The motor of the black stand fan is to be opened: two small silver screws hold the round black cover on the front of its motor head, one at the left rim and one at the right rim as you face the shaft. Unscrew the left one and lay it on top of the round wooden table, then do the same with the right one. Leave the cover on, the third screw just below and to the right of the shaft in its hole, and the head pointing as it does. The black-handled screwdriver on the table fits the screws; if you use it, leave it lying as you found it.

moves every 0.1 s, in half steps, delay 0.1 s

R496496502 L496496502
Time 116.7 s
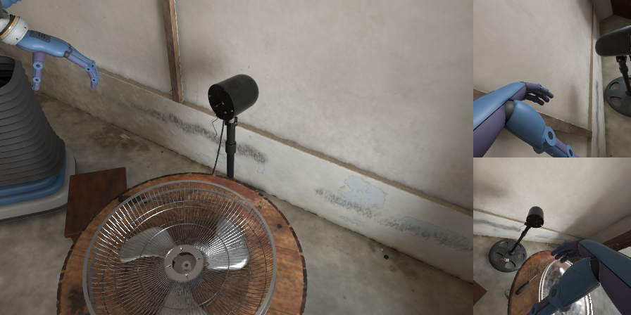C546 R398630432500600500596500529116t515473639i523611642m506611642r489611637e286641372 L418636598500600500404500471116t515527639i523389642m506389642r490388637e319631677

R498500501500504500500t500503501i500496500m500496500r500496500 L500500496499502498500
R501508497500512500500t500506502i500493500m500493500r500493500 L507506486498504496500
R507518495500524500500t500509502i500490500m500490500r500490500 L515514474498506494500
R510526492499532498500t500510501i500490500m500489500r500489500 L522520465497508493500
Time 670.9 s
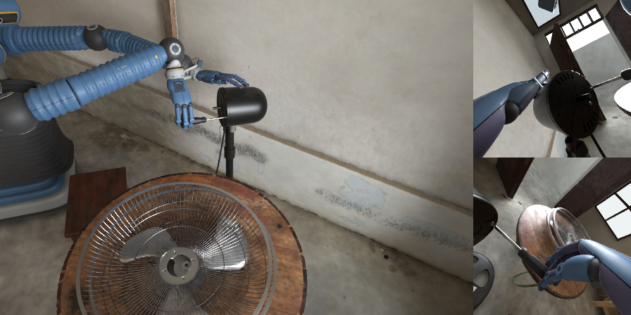C546 R466693471494600497535499406020t513527644i524563643m506562644r490546636e356653429 L499701513550566444427567514015t562380584i530352624m486347629r479358626e351690610

R502498504499500498500
hold
hold
R502498504
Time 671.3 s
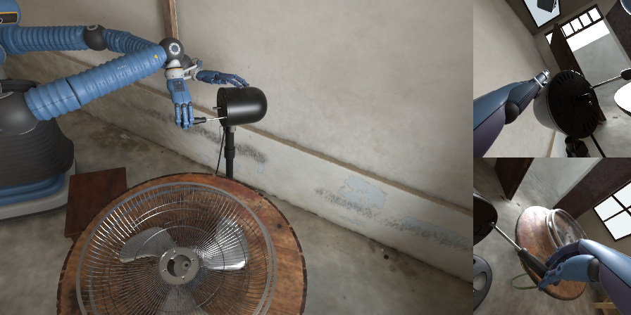C546 R466693471495600495535497406020t513527644i524563643m506562644r490546636e356652429 L499701513550566444427567514015t562380584i530352624m486347629r479358626e351690610

hold
R498498501
R491498499
R490496498507500501500r499501499
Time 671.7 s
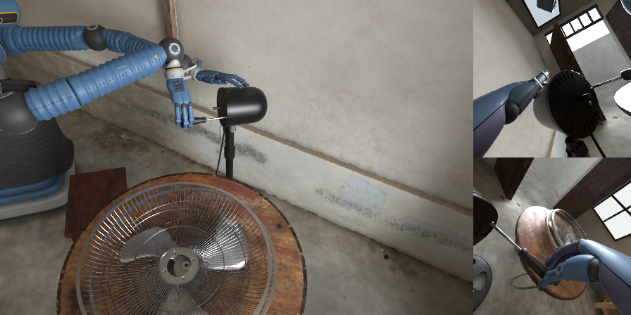C546 R466693471495600495535497406020t514527644i524563643m506562644r490546636e356652429 L499701513550566444427567514015t562380584i530352624m486347629r479358626e351690610

R492496492522500506500r499502499
R498498490545502514500r499503499e502526484
R502502484570504523500r499502499e506542478
R506504482590506530500r500501499e509562475
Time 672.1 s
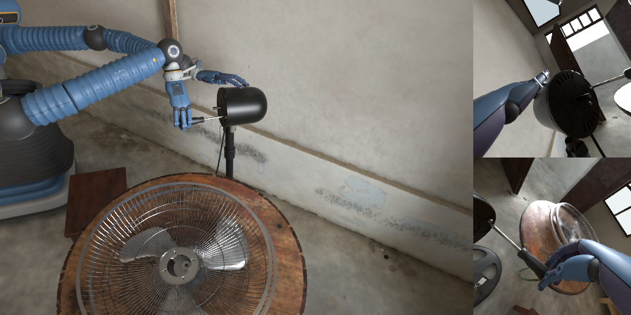C546 R465693471490599512534515407020t513527644i524562643m507563644r489548635e355655425 L499701513550566444427567514015t562380584i530352624m486347629r479358626e351690610

R506510478602506532500r501499500e515576474
R505514481605506535500e516586481 Lm493514507
R502520488607508534500e520594481
R500520494599508531500r500498501e517594482
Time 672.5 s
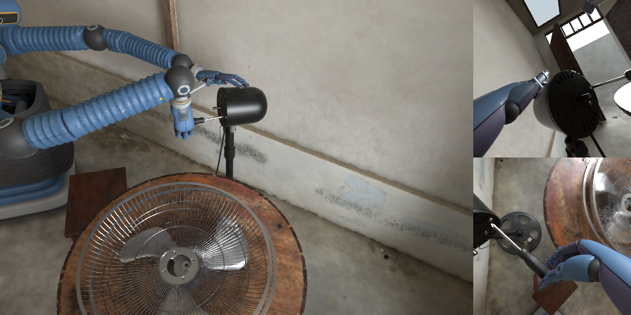C546 R465694470473564572520577439020t514527644i524562643m507563644r490548635e356669419 L499701513550566444427567514015t562380584i530352624m486347628r479358626e351690610

R501514491585506528500r500497501e513588490 L482524494e503530486
R500510496562504520500r500496501e514570498 Le502522484
R499504498539502512500e507542501 L482524494
R497504503519502505500
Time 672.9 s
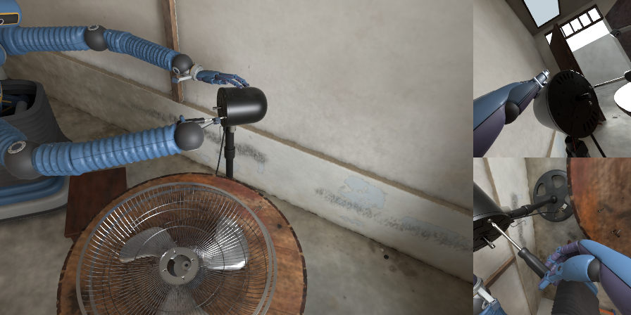C546 R465694470470505595501600495020t514527644i525563643m507563644r490546636e357685415 L499701513550566444427567514016t562380584i530352624m486347628r479358626e351690610

R499502503508500503500r500500499
L484524492
R498498501
R498498501
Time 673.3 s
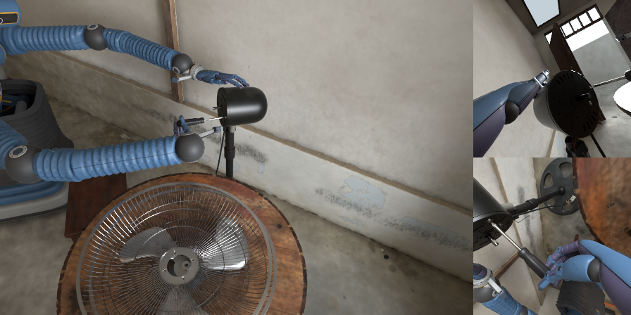C546 R465694470470496595498600504020t514527644i525563643m507563644r490545636e357688414 L499701513550566444427567514016t562380584i530352624m486347628r479357626e351689610

L481526491
hold
L484524492
hold
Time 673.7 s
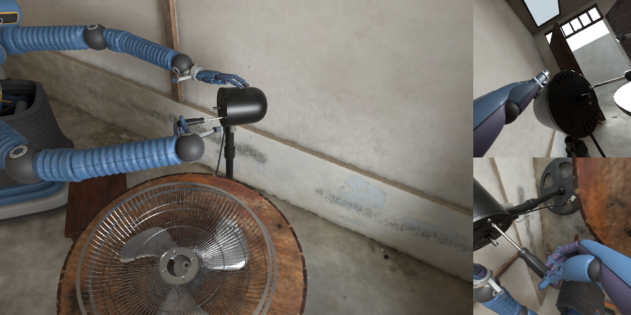C546 R465694470470496595498600504020t514527644i525563643m507563644r490545636e357688414 L499702513550566444427567514016t562380584i530352623m486347628r479357626e351689610

hold
R502498504
R503498503
R504498505
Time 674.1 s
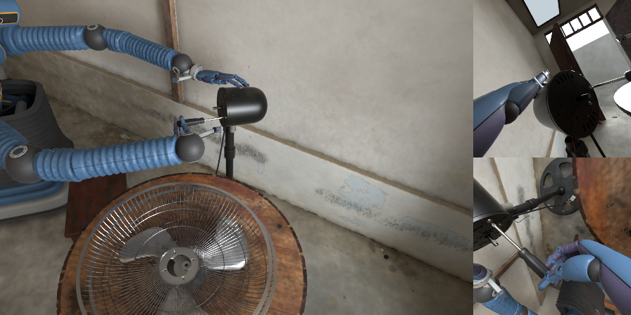C546 R465694470470496595498600504020t514527644i525563643m507563644r490545636e358688414 L499701513550566444427567514016t562380584i530352624m486347628r479357626e351689610

R504498505
R504498505
R505498502497500499500
R503496501490500496500 L482526492
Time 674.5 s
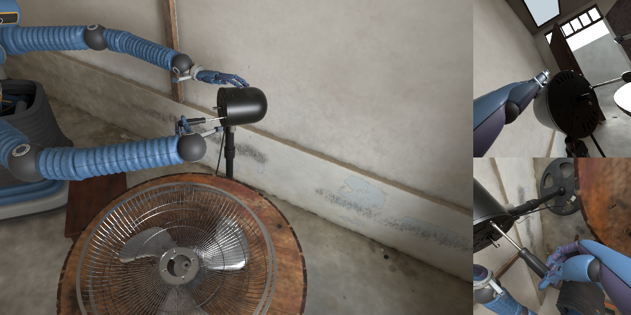C546 R466694471470496595498600504020t513527644i524563643m507563644r490545636e359688416 L499701513550566444427567514016t562380584i530352624m486347628r479357626e351689610

R502492504482500494500r500502500
R502488506473500492500r500503499
R502488504464498487500r501504499
R502486504456496483500
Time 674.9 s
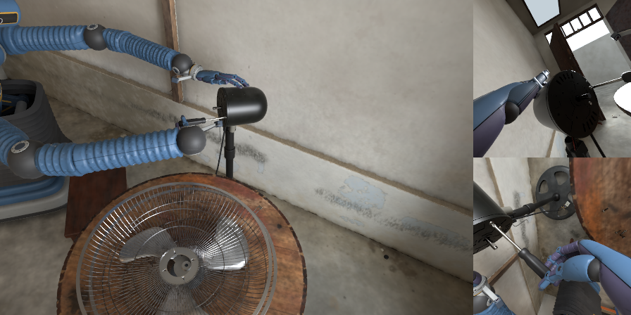C546 R466694471470508595501600492020t513527644i524563643m506563644r489546635e359684417 L499702513550566444427567514016t562380584i530352623m486347628r479357626e351689610

R502484506450496484500e504452524
R501484508447496481500r500501502e502450521
R499484509444496480500e499448520
R499482509442496481500
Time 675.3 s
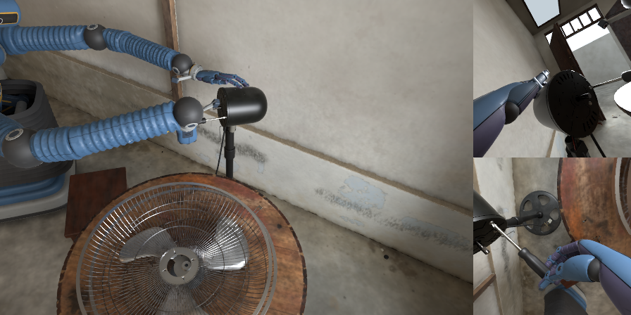C546 R466694471470542586512591460020t513528644i524563643m506563644r490548635e358675419 L499702513550566444427567514016t562380584i530352623m486347628r479357626e351689610

R500486511442496481500
R499486513444496480500r499499500 L484524492
R498488512444496480500r499498500
R499488513442496481500e502460525
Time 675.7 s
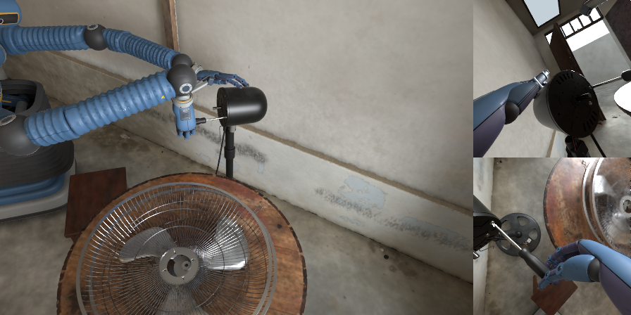C546 R466694471476576561524565428020t513528644i524563643m506563644r490547635e357665422 L499702513550566444427567514016t562380584i530352624m486347628r479357626e351689610

R497488514442496481500e503460527
R497490514447496481500r501499500e502464525
R499496513452496483500r501500500
R498494512457496485500
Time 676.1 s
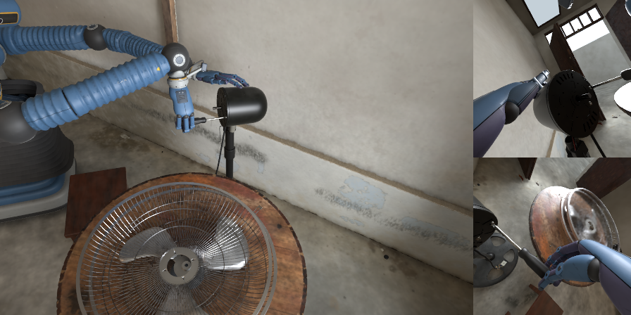C546 R466693471486596525532528410020t513528644i524563643m506563644r489546635e356656425 L499702513550566444427567514016t562380584i530352624m486347628r479358626e351689610

R498498512464498487500r500502500
R499496509473498492500
R500496504482498494500r500503499
L483524490
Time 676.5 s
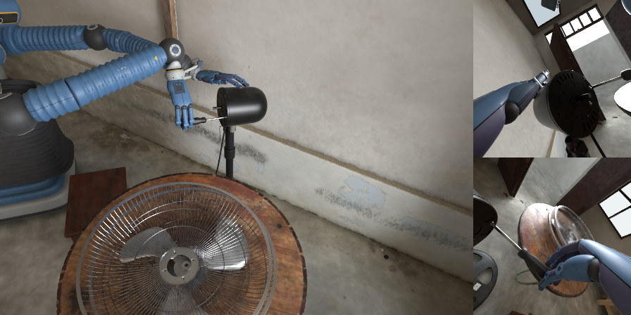C546 R466693471494600499535502406020t513528644i524563643m506563644r490547635e356652429 L499701513550566444427567514016t562380584i530352624m486347628r479358626e351689610

Rr500502500
Rr500501501
hold
R502496504
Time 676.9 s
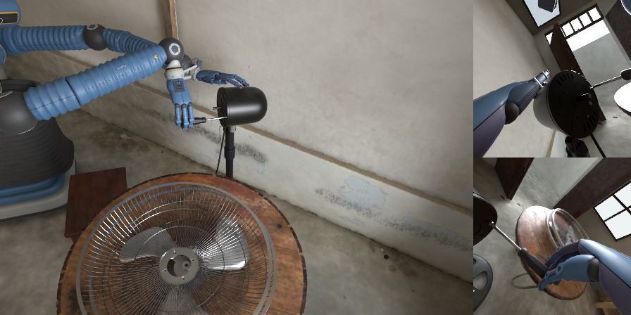C546 R466693471495600496535498406020t513528644i524563643m506563644r490548635e356652429 L499701513550566444427567514015t562380584i530352624m486347628r479358626e351689610

L482526492
hold
R501498502
R496498502
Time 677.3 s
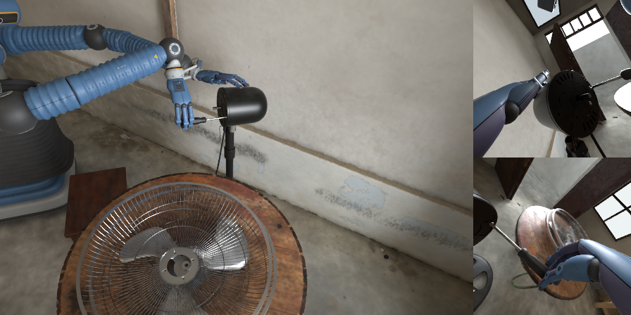C546 R466693471495600496535498406020t513528644i524563643m506563644r490548635e356652429 L499702513550566444427567514016t562380584i530352624m486347628r479358626e351689610

R491496499
R488496496507500501500 L483524490
R492494492520500507500r500498501e498510490
R499498487543502515500r500497501e503524486
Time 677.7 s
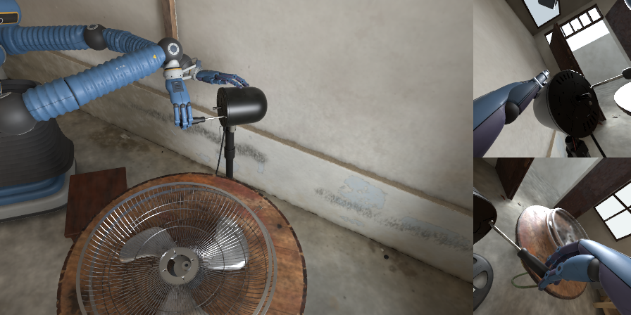C546 R465693471495600498535500406020t513528644i525563643m507563644r490548635e355652427 L499701513550566444427567514016t562380584i530352624m486347628r479358626e351689610

R503502486569504521500r500496501e508544477
R506508482589506528500r500496500e510564472 L484526492
R505510481602506532500r500498499e515578472
R505514481607506534500r500500498e519590477
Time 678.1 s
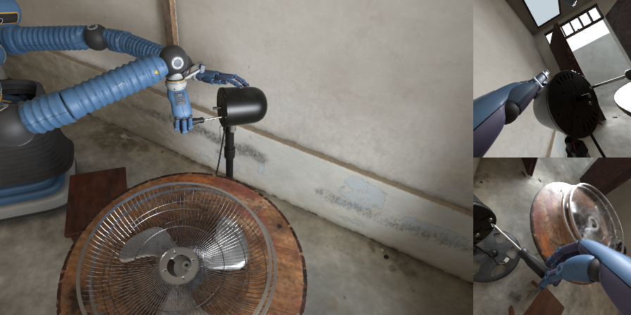C546 R465693471481589542529546416020t514528644i525563643m507563644r490545636e355660422 L499701513550566444427567514016t562380584i530352624m486347628r479358626e351689610

R503516486608508536500e521600483
R501518491600508532500e520598485
R500518494584506526500e513586488 L482524494
R498510496564504519500
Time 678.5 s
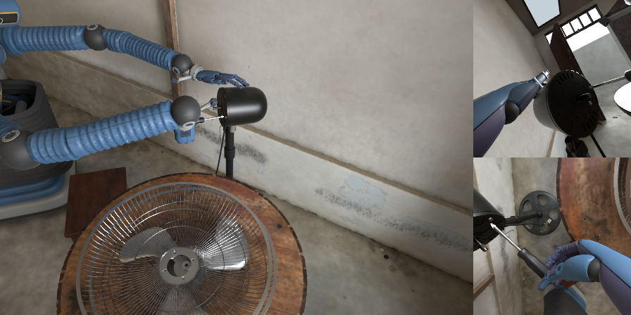C546 R465694471470530590508595471020t514528644i525563643m507563644r489545635e357678416 L499702513550566444427567514016t562380584i530352623m486347628r479357626e351690610

R499506498539502512500
R500502500520500507500 L482524492
R498498501
hold
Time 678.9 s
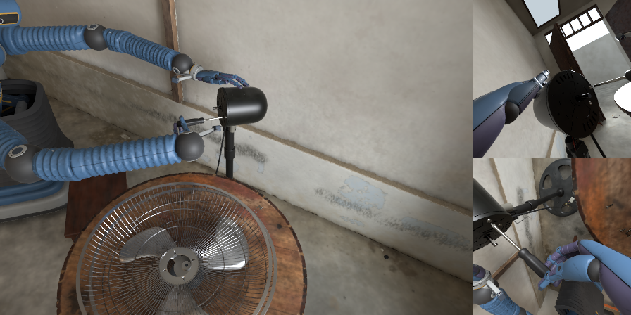C546 R465694470470497595499600503020t514528644i525563643m507563644r489545635e357687414 L499702513550566444427567514016t562380584i530352624m486347628r479358626e351689610

R498498501
L483526490
hold
R497498503500502500500
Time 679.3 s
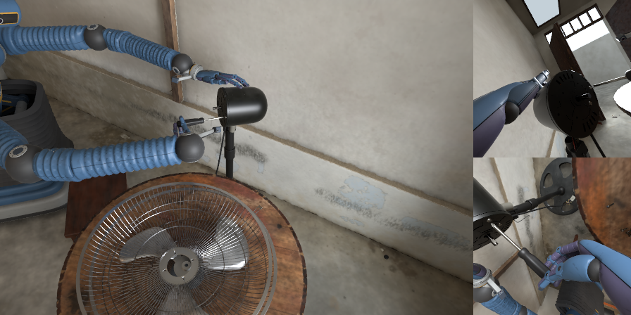C546 R465694470470496595498600504020t514528644i525563643m507563644r489545635e357688414 L499701513550566444427567514016t562380584i530352624m486347628r479358626e351689610

hold
R499498503 L482524492
hold
hold
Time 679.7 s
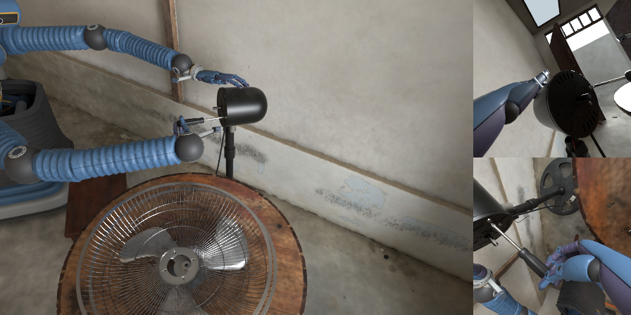C546 R465694470471496596498600504020t514528644i525563643m507563644r489545635e357688414 L499702513550566444427567514016t562380584i530352624m486347628r479358626e351689610

R500498500
R504498500
R505498502
R506498504
R504498505
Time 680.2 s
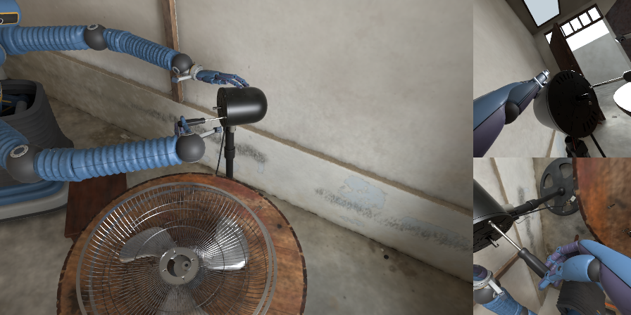C546 R466694470471496596498600504020t514528644i525563643m507563644r489545635e358688415 L499701513550566444427567514016t562380584i530352623m486347628r479357626e351689610

R504498505
hold
hold
Rr500503501 L483526490
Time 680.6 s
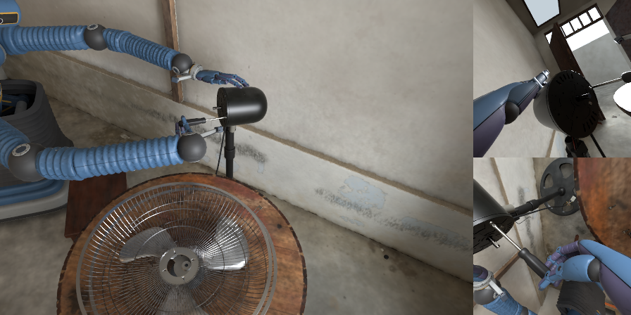C546 R466694470471496595498600504020t513528644i524563643m506563644r489545635e359688416 L499701513550566444427567514016t562380584i530352624m486347628r479358626e351689610

Rr501505502
Rr501506502
Rr501506502
Rr501506503
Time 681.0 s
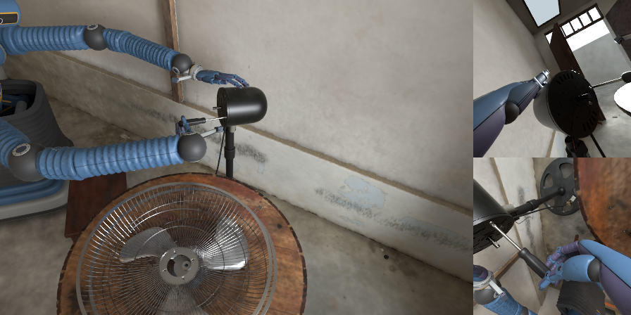C546 R466694471470496595498600504020t513528644i524563643m506563644r490547635e359688416 L499701513550566444427567514016t562380584i530352624m486347628r479358626e351689610

R503498501r500506503 L481528491
L480530489
L479534487504504516500
R503498503 L479538485
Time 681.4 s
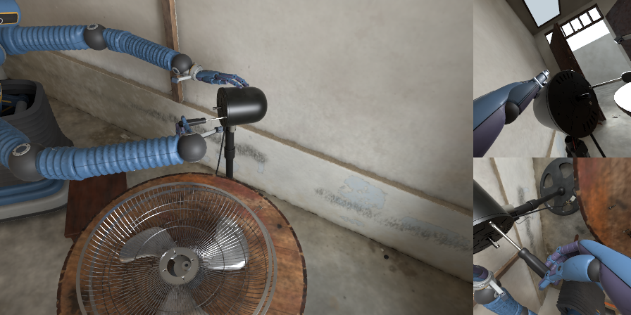C546 R466694470470496595498600504020t513528644i524563643m507563644r490548636e359688416 L499702513550566444427567514016t562380584i530352623m486347628r479357626e351689610

L479540485507504517500
L480542482
R505498502 L479542481506502519500
L476544479503502523500
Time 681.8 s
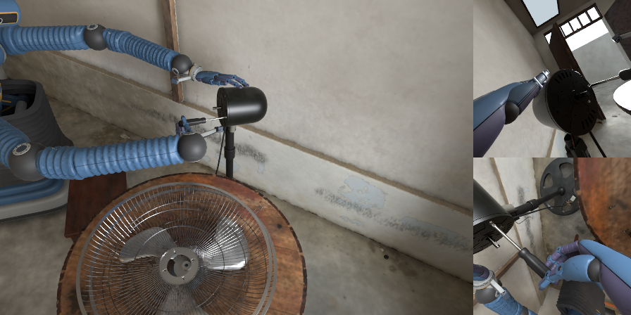C546 R466694471470496595498600504020t513528644i524563643m507563644r490548636e359688416 L499703513550567445428567515019t562380584i530348621m485344626r478354624e351690610

L476542478
R505500502 L476542479
hold
hold
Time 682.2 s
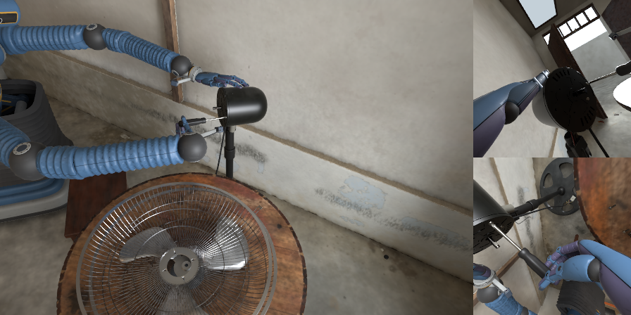C546 R467694471470496595497600504020t513528644i524563643m506563644r490548636e359688417 L499704513552567447429568517022t562380584i529345618m484342624r477352622e351689610

hold
L476536478
hold
L476536478495502530500
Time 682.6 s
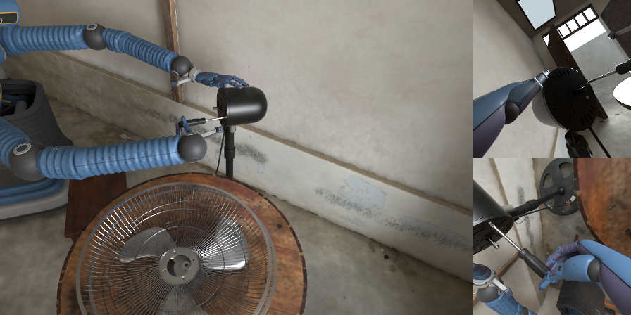C546 R467695470470496595497600504020t513528644i524563643m506563644r490549636e359688417 L499704513553567448430569517022t562380584i528345617m484342624r477352622e351689610

hold
hold
L475538476
R506498504 L474540474496502532500
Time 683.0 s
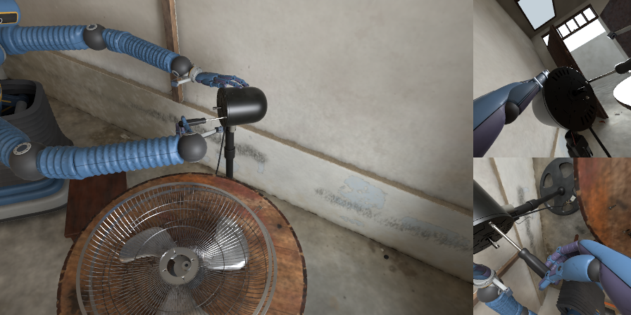C546 R467695470470496595497600504020t513528644i524563643m506563644r490548636e359688417 L499704513553567448430569518022t562380584i528345617m484342624r476353622e351689610

R508498503 L471542473
L471544471
R509498505r500498499 L473546470495502535500
R509498505r500496498 L472548468
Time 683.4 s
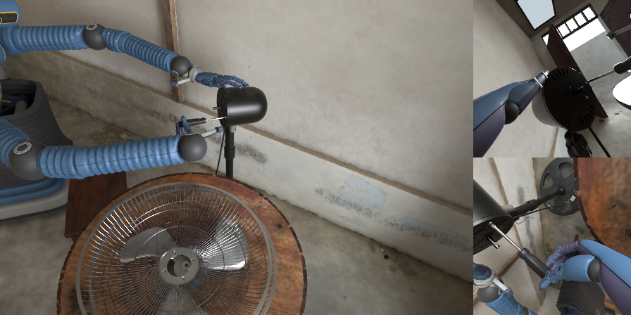C546 R467694470470496595497600504020t512528644i524563643m506563644r490548636e360688417 L499704513552568448429568518022t561380584i527344616m483341623r476352621e351689610

R510498504r500495498 L471550467
R510500504r500495498 L471550467497502534500
hold
hold
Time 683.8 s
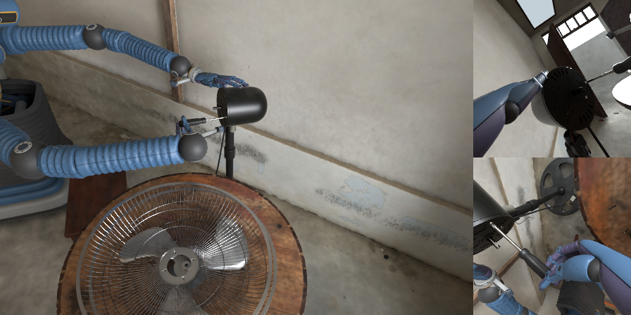C546 R467694470470496595497600504020t512528644i524563643m506563644r489547635e360688418 L498704513552568448429568518023t560379583i527343615m482340622r475350621e351689610

hold
hold
hold
L473552466
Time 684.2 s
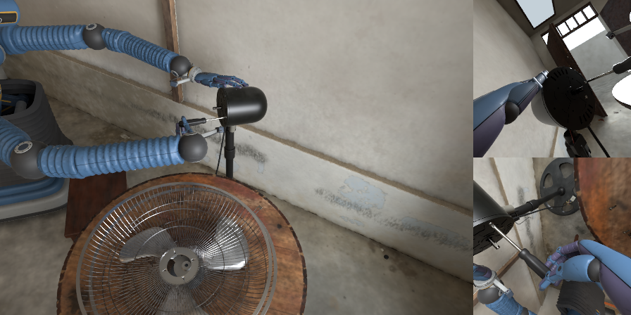C546 R467695470470496595497600504020t512528644i524563643m506563644r489546635e360688418 L498704513552568448429568518023t560379583i526343615m482340622r475350620e351689610

R511498506 L472552464
L471552462
R511498506 L471554462
R513498505 L471554460496502536500
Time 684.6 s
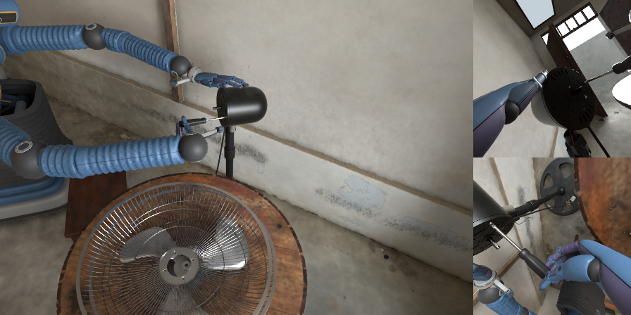C546 R467695471470496595497600504020t512528644i524563643m506563644r489546635e360688418 L498704513552568449429568518023t559379583i526343615m481340622r474350620e351689609

R514498507
Rr502501500 L472556458
L472556459
hold
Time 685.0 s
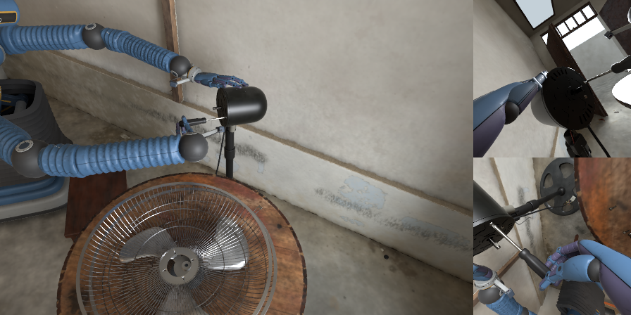C546 R467694471470496595497600504020t511528644i524563643m506563644r489546635e361688419 L498704513552568449429568519022t558378583i525343615m480340622r473351620e351689609

Rr502501500
hold
hold
L472554458
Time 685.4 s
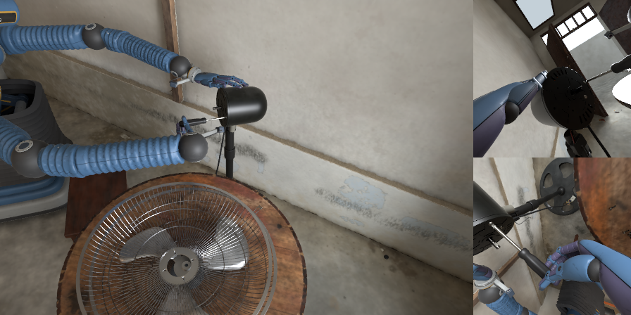C546 R467694470470496595497600504020t512528644i524563643m506563644r490547635e361688419 L498704513553568449429568519022t558378583i524343615m480340622r473351621e351689609

hold
hold
hold
hold
